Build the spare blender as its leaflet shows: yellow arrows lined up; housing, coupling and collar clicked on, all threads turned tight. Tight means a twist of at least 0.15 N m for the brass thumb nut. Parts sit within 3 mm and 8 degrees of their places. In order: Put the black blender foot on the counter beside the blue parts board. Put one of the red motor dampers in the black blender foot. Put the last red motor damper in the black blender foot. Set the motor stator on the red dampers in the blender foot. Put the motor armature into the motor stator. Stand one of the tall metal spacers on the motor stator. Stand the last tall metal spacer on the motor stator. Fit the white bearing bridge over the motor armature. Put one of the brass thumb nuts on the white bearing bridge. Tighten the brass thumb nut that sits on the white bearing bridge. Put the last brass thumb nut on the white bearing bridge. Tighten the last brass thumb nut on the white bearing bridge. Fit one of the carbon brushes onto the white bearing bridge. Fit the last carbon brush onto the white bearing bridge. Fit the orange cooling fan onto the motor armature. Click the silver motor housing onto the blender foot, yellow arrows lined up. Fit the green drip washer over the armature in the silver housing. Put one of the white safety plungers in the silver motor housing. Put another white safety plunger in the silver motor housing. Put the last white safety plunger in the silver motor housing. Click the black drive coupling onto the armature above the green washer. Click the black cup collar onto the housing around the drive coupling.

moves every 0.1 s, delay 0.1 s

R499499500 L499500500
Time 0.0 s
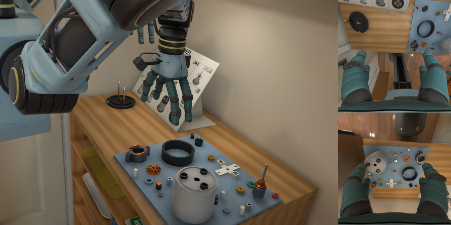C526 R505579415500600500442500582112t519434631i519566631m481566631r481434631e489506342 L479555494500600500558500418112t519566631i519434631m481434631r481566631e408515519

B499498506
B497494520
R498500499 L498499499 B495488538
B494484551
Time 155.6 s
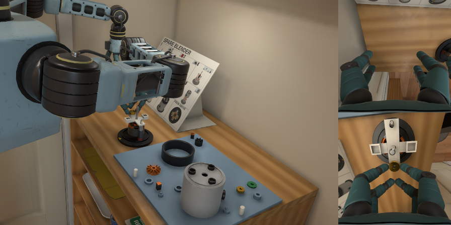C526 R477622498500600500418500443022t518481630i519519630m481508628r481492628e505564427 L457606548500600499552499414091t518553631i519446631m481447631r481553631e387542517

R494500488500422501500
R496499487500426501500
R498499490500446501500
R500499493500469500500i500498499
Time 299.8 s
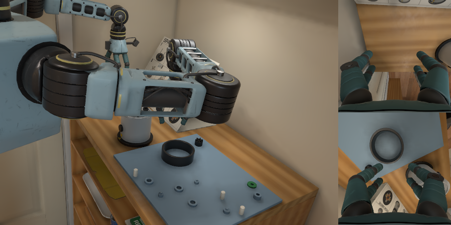C526 R520615466499600501400499493047t518470631i519533632m481533632r481467632e528561390 L458606548500600499552499414091t518553631i519446631m481447631r481553631e387542517

R559519461500499499500i500498499m500498499r500502499
R559519461t500506499i500493499m500493499r500507499
R559519461t500500499i500498500m500498500r500502500
R559519461t500499500i500499500m500499500
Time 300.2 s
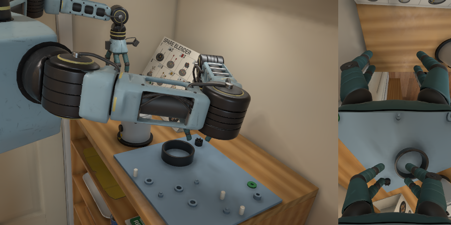C526 R537621456500600501400500492039t518473631i519528631m481529631r481472631e530562381 L458606548500600500552499414091t518553631i519446631m481447631r481553631e387542517

R559519461499499500500
R559519462r500499500
R558519462500499499500
R554519465
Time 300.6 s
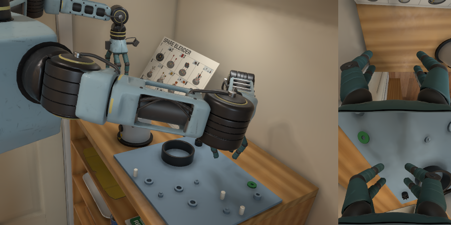C526 R557627445499600500400499491042t518471631i519529631m481529631r481472631e530564374 L458606548500600500552500414091t518553631i519446631m481447631r481553631e387542517

R547518469
R536517476
R525516483
R514511490
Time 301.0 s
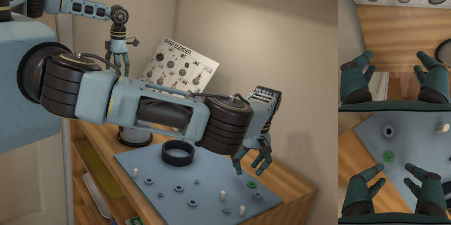C526 R573633436499600500400499490042t518471631i519529631m481529631r481471631e530565373 L458606548500600500552500414091t518553631i519446631m481447631r481553631e387542517

hold
hold
hold
hold
hold
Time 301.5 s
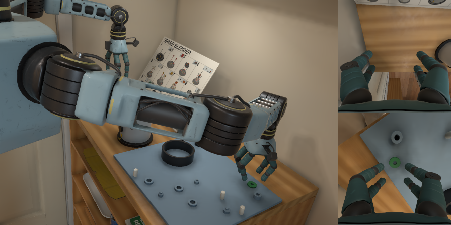C526 R576636434500600500400500490042t518471631i519529631m481529631r481471631e529566374 L458606548500600500552500414091t518553631i519446631m481447631r481553631e387542517

hold
R498499501
R497498502
hold
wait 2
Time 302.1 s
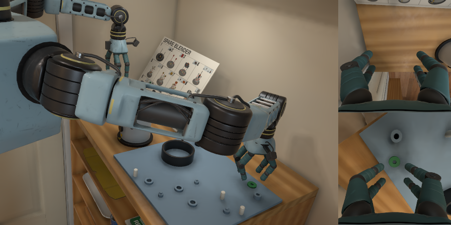C526 R575635435500600500400500490042t518471631i519529631m481529631r481471631e530566374 L458606548500600500552500414091t518553631i519446631m481447631r481553631e387542517

hold
R500505499t500505500i500495500m500495500r500505500
R500510498
R500512498t500505500i500495500m500495500r500505500
R499510498t500505500i500495500m500495500r500505500e501500506
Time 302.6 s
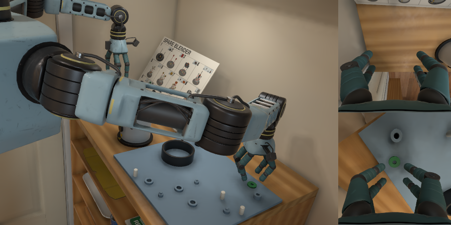C526 R576637435500600500400500490035t518474631i519526631m481526631r481474631e529567374 L458606548500600500552500414091t518553631i519446631m481447631r481553631e387542517

R499506499t500505500i500495500m500495500r500505500e501499506
R499502499500500500500t500505500i500495500m500495500r500505500e500498504
Rt500505500i500495500m500495500r500505500e500501504
Rt500505500i500495500m500495500r500505500
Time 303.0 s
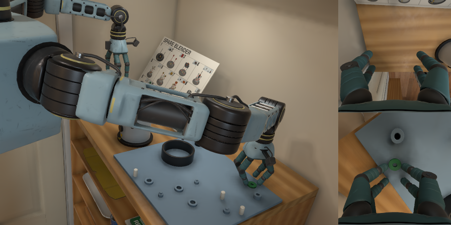C526 R576640434500600500400500490023t518481631i519520631m481520631r481480631e529567375 L458606548500600500552500414091t518553631i519446631m481447631r481553631e387542517

Rt500505500i500495500m500495500r500505500
Rt500503500i500499500m500495500r500505500
Rt500500499m500495500r500505500
Rm500495500r500505500
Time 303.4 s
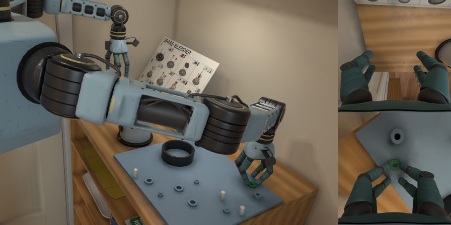C526 R576640434500600500400500490017t518484632i519517631m481515631r481485631e529567375 L458606548500600500552500414091t518553631i519446631m481447631r481553631e387542517

Rt500506498i500491497m500494498r500506498
Rt500508498i500490497m500494497r500506497
hold
Rt500505499i500492498m500496498r500505498
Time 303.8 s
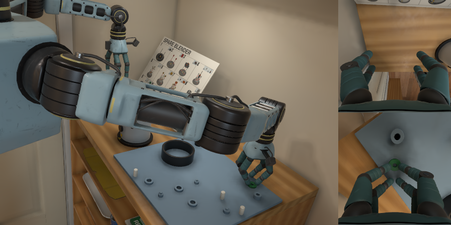C526 R576640434500600500400500490009t518488630i519513630m481509630r481491630e529567375 L458606548500600500552500414091t518553631i519446631m481447631r481553631e387542517

R499500500t500506498i500491497m500496498r500505498
Ri500490496m500495498r500505498
Rt500507497i500488495m500494497r500506497
Rt500508497i500487495m500493497r500507497
Rt500509496i500486494m500492496r500508496
Rt500510496i500485494m500491496r500509496
Rt500511496i500483493m500490495r500510495
Rt500511495i500482492m500489494r500511494
R495496502
R490490506
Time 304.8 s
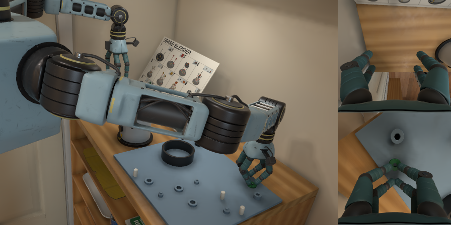C526 R576639434500600500400500490009t518488630i519513630m481506628r481495628e529567375 L458606548500600500552500414091t518553631i519446631m481447631r481553631e387542517

R479483514
R465478523
R453476530500499500500
R445477535
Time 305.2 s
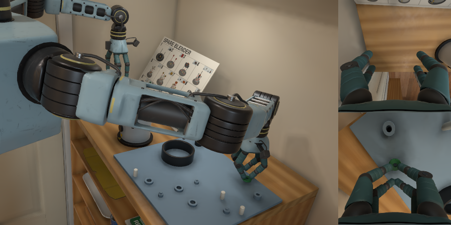C526 R570636438500600500400500490009t518488630i519513631m481506628r481495628e530565374 L458606548500600500552500414091t518553631i519446631m481447631r481553631e387542517

R441478538
R440479539
R439479539
R440479539500499501500
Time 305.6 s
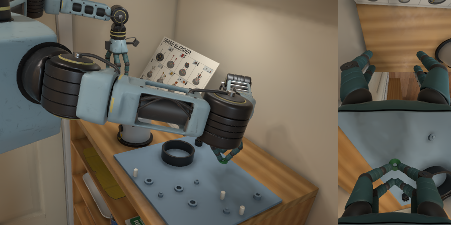C526 R552629449501600500401501490009t518488630i519513631m481506628r481495628e530564376 L458606548500600500552500414091t518553631i519446631m481447631r481553631e387542517

R439478539
R439479539
R439479539500499500500
R440479539e492494543
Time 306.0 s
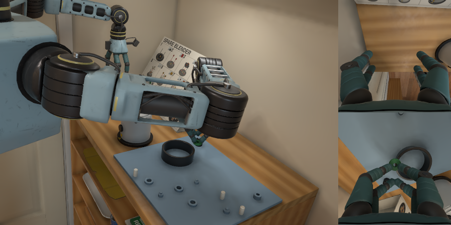C526 R532622461500600500401500489009t518488630i519513631m481506628r481495628e529563384 L458606548500600500552500414091t518553631i519446631m481447631r481553631e387542517

R440479539500499500500e490491544
R440480539
R440480539
R440480538
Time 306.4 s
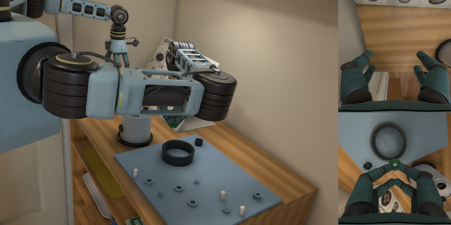C526 R513615474501600500401501488009t518488630i519513631m481506628r481495628e526561398 L458606548500600500552500414091t518553631i519446631m481447631r481553631e387542517

R443481537
R447484533
R455488528501499501500
R464493522
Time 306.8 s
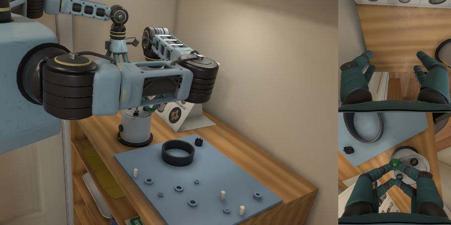C526 R494609485500600499401500488009t518488630i519514631m481506628r481495628e518558413 L458606548500600500552499414091t518553631i519446631m481447631r481553631e387542517

R476496514
R487498507
hold
hold
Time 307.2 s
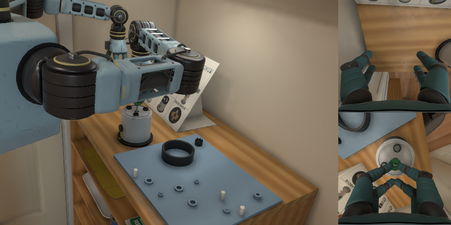C526 R484608491500600500401500487009t518488630i519514631m481506628r481495628e513557420 L457606548500600499552499414091t518553631i519446631m481447631r481553631e387542517

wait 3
R500500498
R501500497
hold
hold
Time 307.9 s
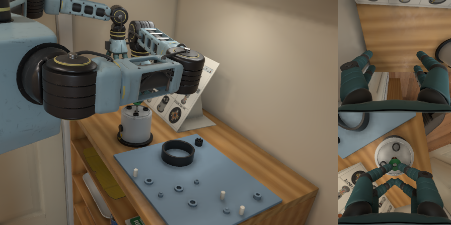C526 R484608491500600500401500487009t518488630i519514631m481506628r481495628e513558420 L457606548500600499552499414091t518553631i519446631m481447631r481553631e387542517

hold
hold
R500502498
R500505498499500500500
R500507498
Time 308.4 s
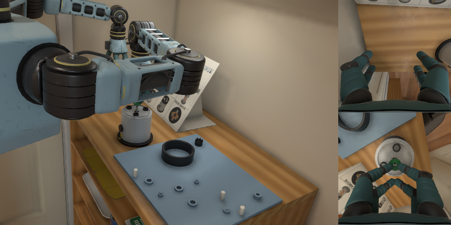C526 R484608491500600500401500487009t518488630i519514631m481506628r481495628e513558420 L457606548500600499552499414091t518553631i519446631m481447631r481553631e387542517

R500508498498500500500
R499510498
R499512498
R499513499
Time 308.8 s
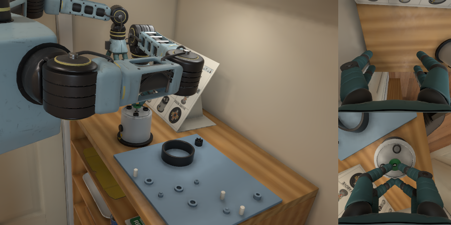C526 R484612491500600498401499487009t518488630i519514631m481506628r481495628e512559420 L457606548500600499552499414091t518553631i519446631m481447631r481553631e387542517

R500512499
hold
hold
R500501498
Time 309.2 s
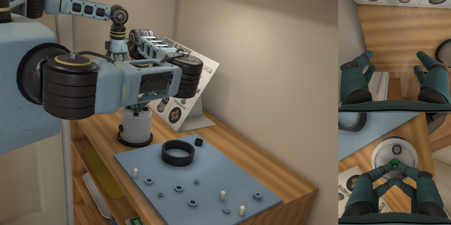C526 R484615491500600498401499487009t518488630i519514631m481506628r481495628e512561421 L458606548500600499551499414091t518553631i519446631m481447631r481553631e387542517

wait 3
Rt500509496i500485493m500492496r500508496
R500498498t500499499i500496497m500504500r500496500
R499494498t500488501i500510500m500517503r500482503
R499490498t500484501i500515501m500521503r500478503
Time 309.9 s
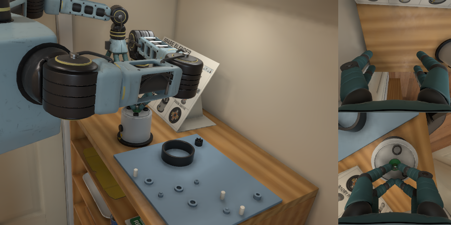C526 R484615491500600498401499487009t518487630i519513630m481508628r481493628e512561420 L457606548500600499552499414091t518553631i519446631m481447631r481553631e387542517

R501483495t500485501
R505479491500499500500t500493500
R512481483
R520488473500498500500m500502500
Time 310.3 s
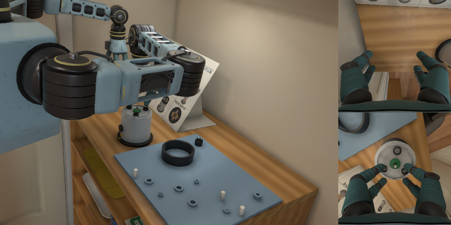C526 R485609489500600498401500487039t518472631i519528631m481527631r481473631e514558418 L457606548500600499551499414091t518553631i519446631m481447631r481553631e387542517

R530497462500496500500
R537505453500495500500
R542510447500494500500
R543514445499493500500
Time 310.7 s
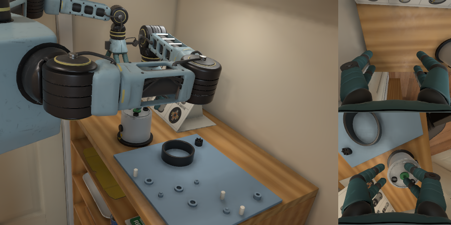C526 R495609478500600499402500483040t518472631i519528631m481528631r481472631e521558409 L458606548500600499552499414091t518553631i519446631m481447631r481553631e387542517

R543515445499492500500
R543516445499492500500
R543517445500491500500
R543517445500491500500
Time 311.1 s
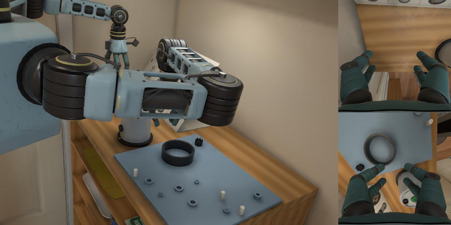C526 R510614462500600499403500474040t518472631i519528631m481528631r481472631e528560390 L458606548500600499552499414091t518553631i519446631m481447631r481553631e387542517

R543517445500491500500
R542517445499491500500
R542516445499492500500
R542516445500492500500
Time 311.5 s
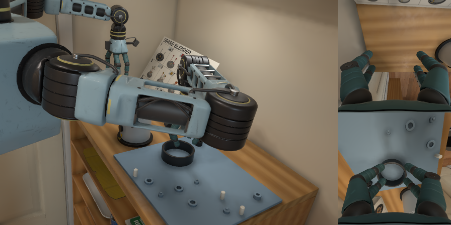C526 R525619445500600500407500464040t518472631i519528631m481528631r481472631e530561370 L458606548500600499552499414091t518553631i519446631m481447631r481553631e387542517

R542516446500493500500
R541516447500493500500e488494459
R538516451500494499500
R533516457500495499500
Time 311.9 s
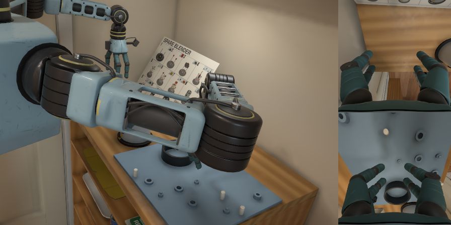C526 R541625426499600500410499456040t518472631i519528631m481528631r481472631e526560351 L458606548500600500552499414091t518553631i519446631m481447631r481553631e387542517

R525515467
R517514476500498500500
R510510486
hold
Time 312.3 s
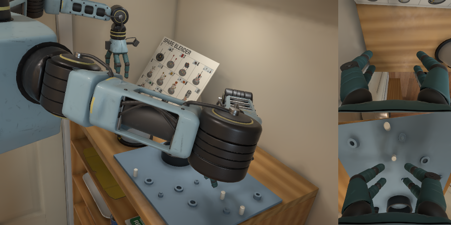C526 R548630418499600500412499453040t518472631i519528631m481528631r481472631e525560346 L458606548500600500552500414091t518553631i519446631m481447631r481553631e388542517

hold
hold
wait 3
R498499501
hold
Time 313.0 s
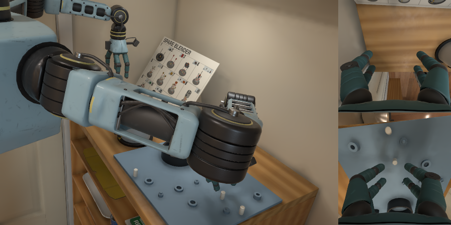C526 R549631417499600500412500453040t518472631i519528631m481528631r481472631e524560346 L458606548500600500552500414091t518553631i519446631m481447631r481553631e388542517

R498498501
hold
hold
hold
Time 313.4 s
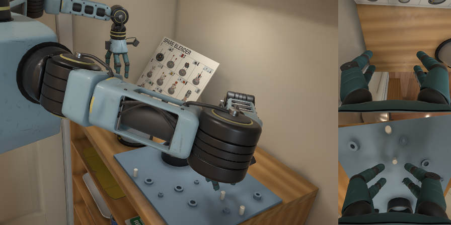C526 R549631417499600500412500453040t518472631i519528631m481528631r481472631e524560346 L458606548500600500552500414091t518553631i519446631m481447631r481553631e388542517

R499509499t500504500i500495500m500495500r500505500
R499517498500500499500
R499521498t500504500i500495500r500505500
R499518499t500504500i500494500m500495500r500505500
R498511500t500504500i500495500m500495500r500505500
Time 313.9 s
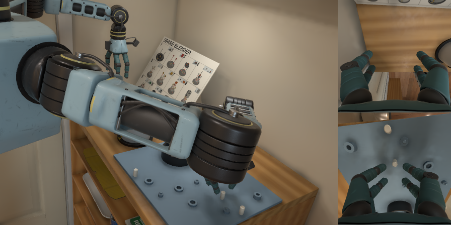C526 R549636417500600500412500453031t518476631i519523631m481523631r481477631e525561347 L458606548500600500552500414091t518553631i519446631m481447631r481553631e388542517

Rt500504500i500494500r500505500
Rt500504500i500494500m500495500r500505500
Rt500504500i500495500m500495500r500505500
Rt500504500i500494500r500505500
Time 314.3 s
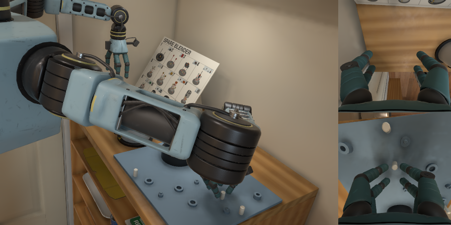C526 R549638417500600500412500453021t518481631i519518631m481519631r481482631e525561347 L458606548500600500552500414091t518553631i519446631m481447631r481553631e388542517

Rt500504500i500494500m500495500r500505500
Rt500504500i500494500m500495500r500505500
Rt500504500i500494500r500505500
Rt500499500i500499499m500495500r500505500
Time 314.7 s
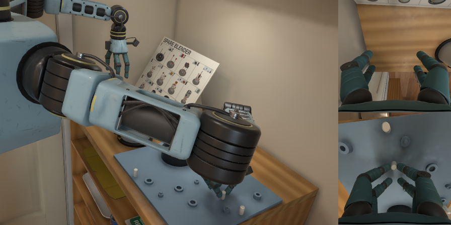C526 R549638417500600500412500453010t518485631i519511631m481513631r481488631e525561347 L458606548500600500552500414091t518553631i519446631m481447631r481553631e388542517

Ri500500499m500495500r500505500
R499500499r500505500
Rm500495500r500504500
Rt500502500i500496499m500497499r500503499
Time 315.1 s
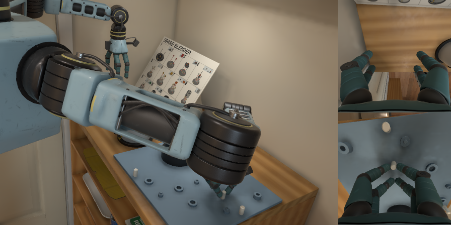C526 R549638417500600500412500453011t518484631i519511631m481508631r481493631e525561347 L458606548500600500552500414091t518553631i519446631m481447631r481553631e388542517

Rt500507498i500489496m500490495r500510495
R499499500t500511496i500483492m500484491r500516491
Rt500512495i500483491m500484491r500517490
Ri500483492
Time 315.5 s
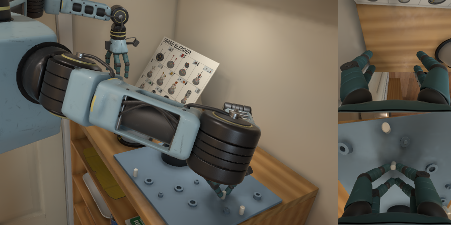C526 R549638417500600500412500453007t518486631i519509630m481506630r481495631e525561347 L458606548500600500552500414091t518553631i519446631m481447631r481553631e388542517

Rm500484492r500516491
hold
hold
R499494500
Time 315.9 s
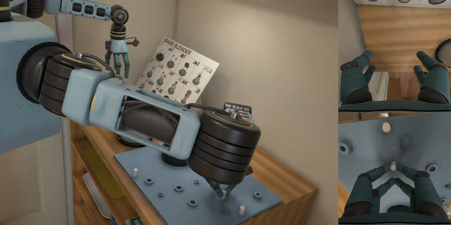C526 R549638417500600500412500453006t518486630i519509631m481506630r481495630e525561347 L458606548500600500552500414091t518553631i519446631m481447631r481553631e388542517

R498488500
R495483505500499500500
R490481512
R480480526500498500500
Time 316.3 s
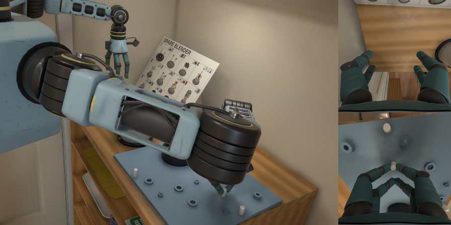C526 R548634418500600500412500453006t518486630i519509631m481506630r481495630e525561347 L458606548500600500552500414091t518553631i519446631m481447631r481553631e388542517

R471479539500497500500
R463479549499495500500
R459479554499494500500e514502544
R457479557500494500500e513500550
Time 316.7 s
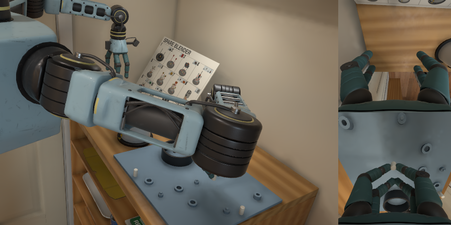C526 R539628430500600500414500449006t518486630i519509631m481506630r481495630e528562357 L458606548500600500552500414091t518553631i519446631m481447631r481553631e388542517

R456480558500493500500
R456480558500493500500
R456480558500493500500
R456479558501493500500
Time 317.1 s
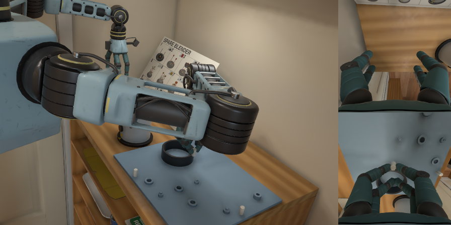C526 R524622448501600499418500443006t518486630i519509631m481506630r481495630e530562375 L458606548500600500552500414091t518553631i519446631m481447631r481553631e387542517

R456479558501493500500
R456479557501492500500
R456480557501493500500
R456480557501493500500
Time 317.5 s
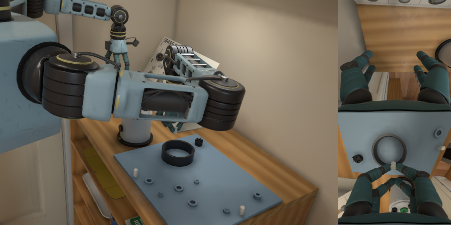C526 R510615467501600499423500436006t518486630i519509631m481506630r481495630e527561395 L458606548500600500552500414091t518553631i519446631m481447631r481553631e387542517

R456482557501494500500
R459485554501495500500
R462490548501496500500
R470497538501497500500
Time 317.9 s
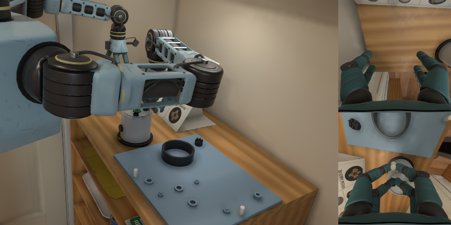C526 R497610483500600499427499432006t518486630i519509631m481506630r481495630e520559410 L458606548500600500552500414091t518553631i519446631m481447631r481553631e387542517

R478502527
R488503516501498500500
hold
hold
